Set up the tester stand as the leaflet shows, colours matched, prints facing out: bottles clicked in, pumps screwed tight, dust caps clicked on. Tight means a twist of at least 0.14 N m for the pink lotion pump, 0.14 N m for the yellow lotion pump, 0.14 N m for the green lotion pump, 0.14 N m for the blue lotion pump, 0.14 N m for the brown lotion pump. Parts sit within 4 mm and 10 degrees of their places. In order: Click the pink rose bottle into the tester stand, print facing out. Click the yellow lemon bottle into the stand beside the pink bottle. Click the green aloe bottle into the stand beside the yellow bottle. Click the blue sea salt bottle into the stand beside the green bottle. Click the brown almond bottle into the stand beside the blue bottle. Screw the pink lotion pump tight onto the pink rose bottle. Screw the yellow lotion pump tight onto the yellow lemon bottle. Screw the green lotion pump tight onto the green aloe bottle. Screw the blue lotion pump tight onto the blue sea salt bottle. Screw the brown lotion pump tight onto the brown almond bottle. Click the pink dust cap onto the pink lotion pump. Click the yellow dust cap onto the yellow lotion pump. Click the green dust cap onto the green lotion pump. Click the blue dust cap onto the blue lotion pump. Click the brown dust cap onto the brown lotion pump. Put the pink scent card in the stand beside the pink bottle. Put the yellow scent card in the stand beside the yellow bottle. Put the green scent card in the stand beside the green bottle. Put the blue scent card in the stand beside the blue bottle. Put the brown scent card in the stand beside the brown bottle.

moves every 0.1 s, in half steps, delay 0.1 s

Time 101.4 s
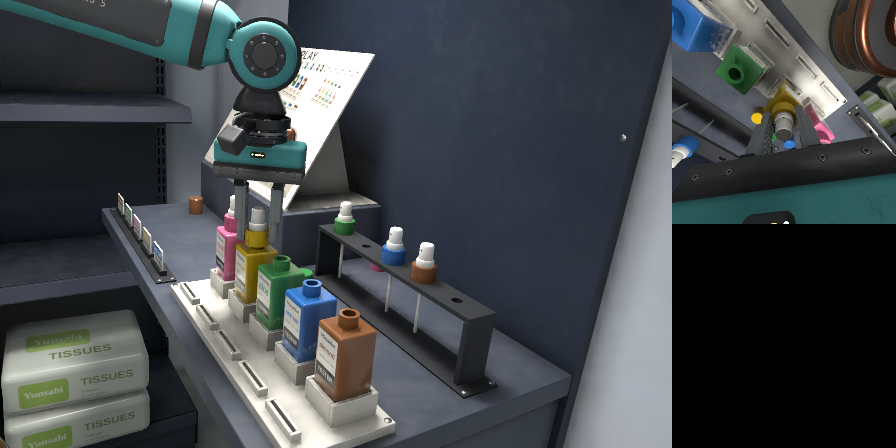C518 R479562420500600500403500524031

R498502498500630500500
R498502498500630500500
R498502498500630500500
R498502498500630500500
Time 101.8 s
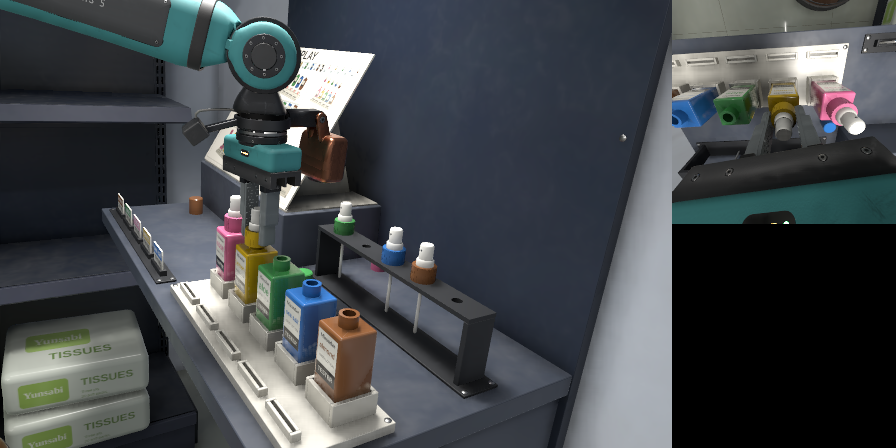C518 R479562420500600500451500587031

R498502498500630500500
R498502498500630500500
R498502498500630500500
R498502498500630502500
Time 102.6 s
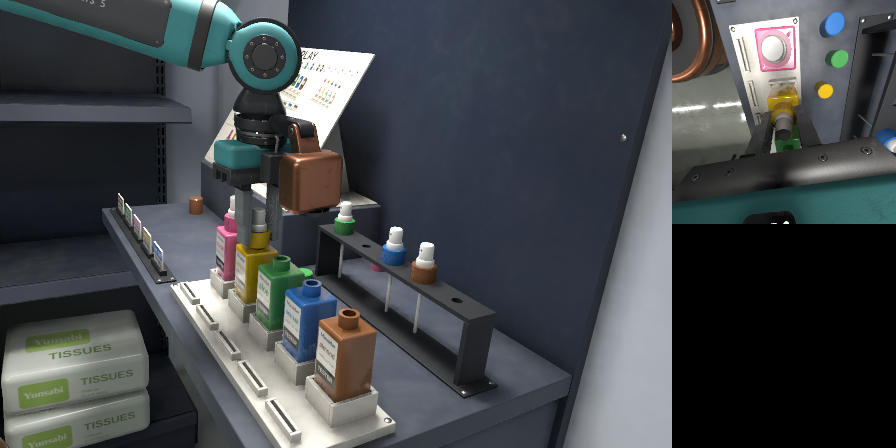C518 R479562419500600500584500554031

R498502500500630500500
R498502500500630500500
R498502500500630500500
R498502500500630500500
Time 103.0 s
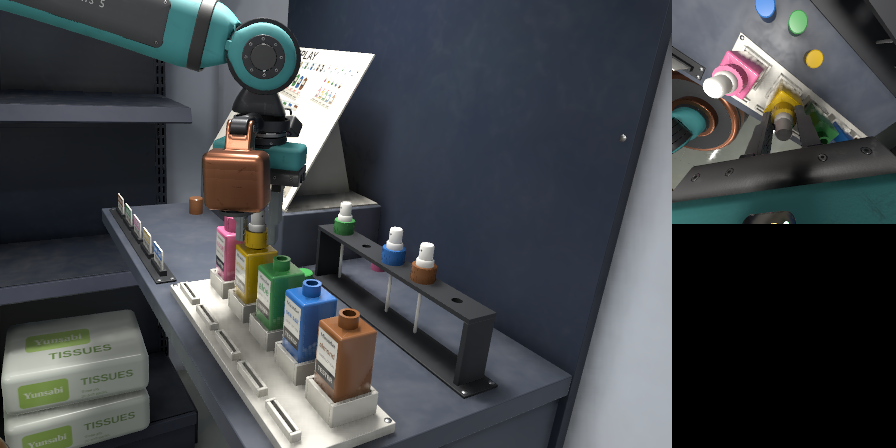C518 R479562419500600500594500467031

R498502500500630500500
R498502500500628500500
R498502500500604500500
R498502500500568500510
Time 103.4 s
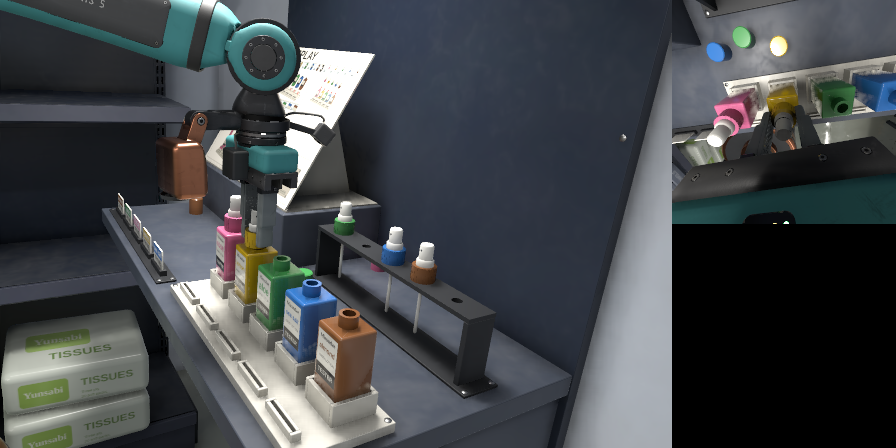C518 R479562420500600500551500414031

R498502500500534500508
hold
hold
hold
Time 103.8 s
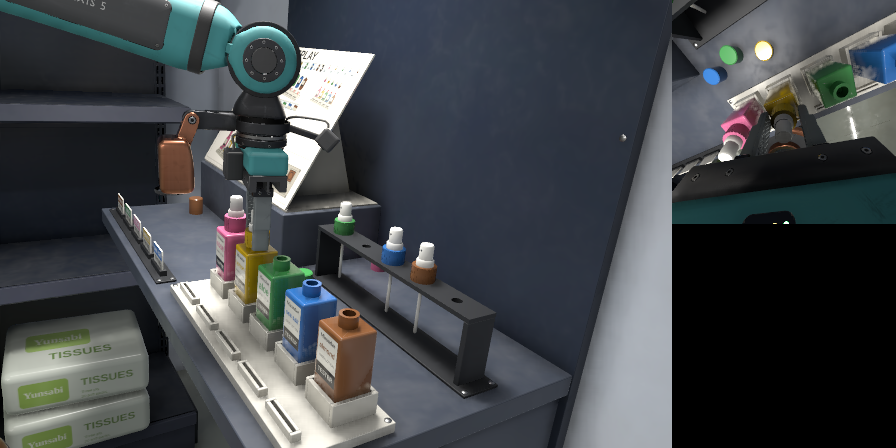C518 R479563420500600500531500405039

R498494500500468498500
R500494500500422498500
R500494500500386500500
R500496500500372500500
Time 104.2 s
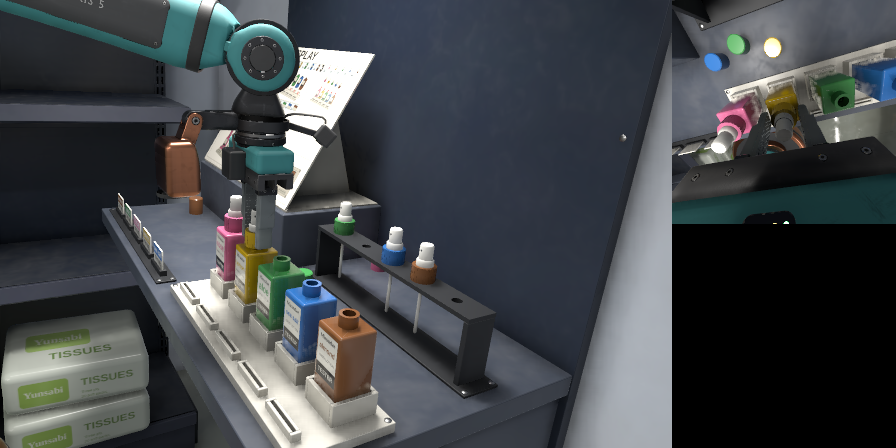C518 R479562420500600500556500417039

R498496500500368500500
R498496500500368500500
R498498500500368500500
R498498500500368500500
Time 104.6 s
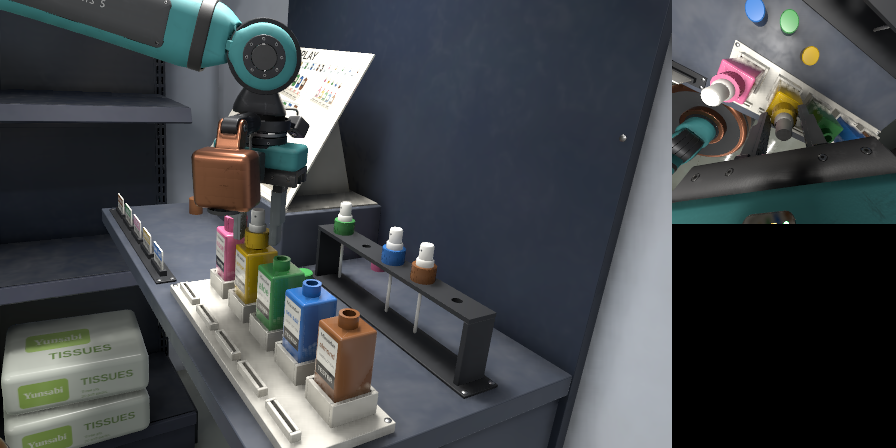C518 R479562420500600500599500485039

R498498500500368498500
R498498500500368498500
R498498500500368498500
R498498500500368500500
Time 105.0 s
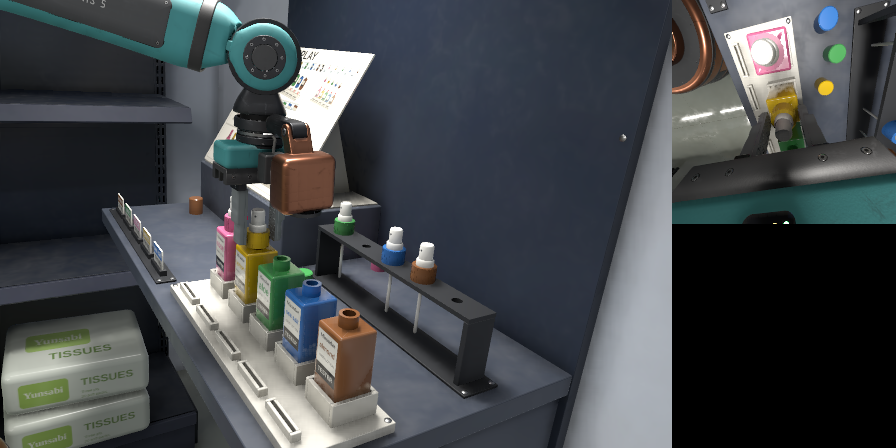C518 R479562420500600500571500570039

R498496498500368500500
R498498498500368500500
R498498500502368500500
R498498500502368500500
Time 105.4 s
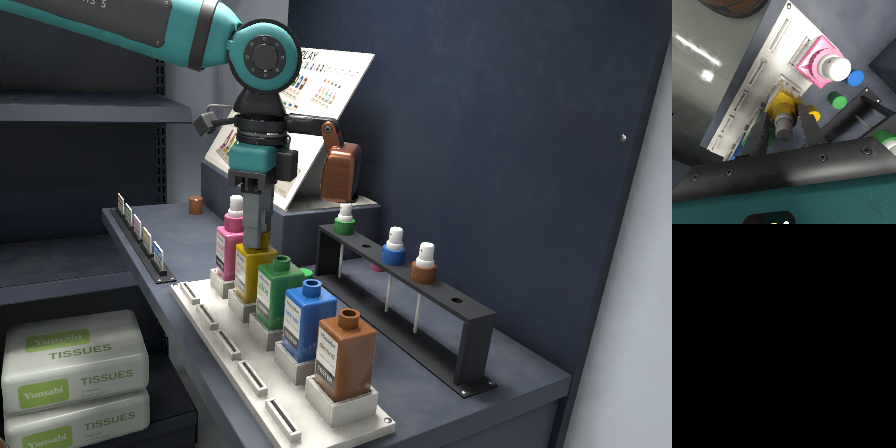C518 R479562420500600499507501600039

R498498500502368500500
R498498498500368500500
R498498500500368500500
R498496500500368500500
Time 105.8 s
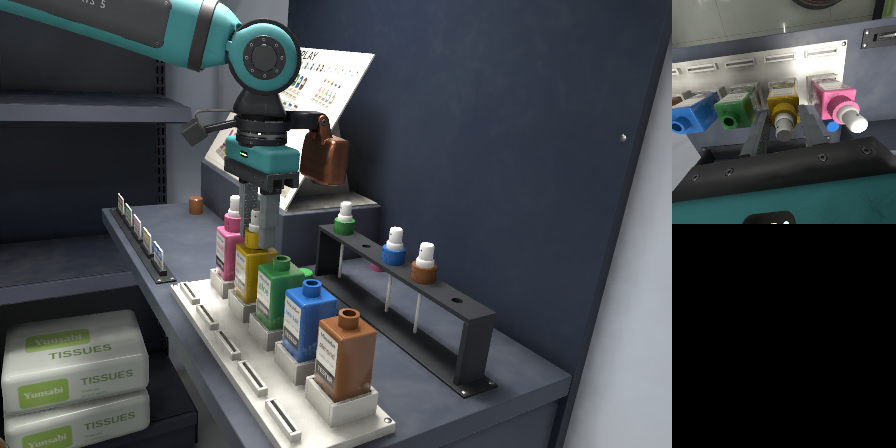C518 R479562420500600500431500573039

R498496500500368500500
R498498500500368500500
R498498500500368500500
R498498500500368500500
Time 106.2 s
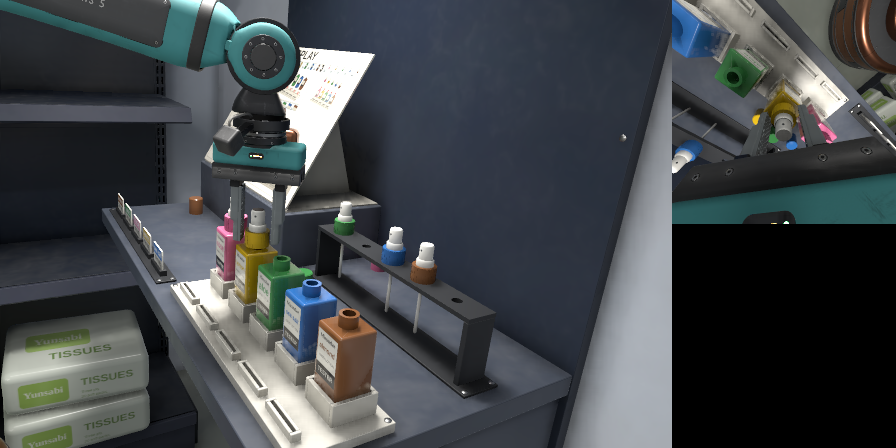C518 R479562420500600500400500498039

R498498500500368500500
R498498500500368502500
R500498500500368502500
R500498500500368500500
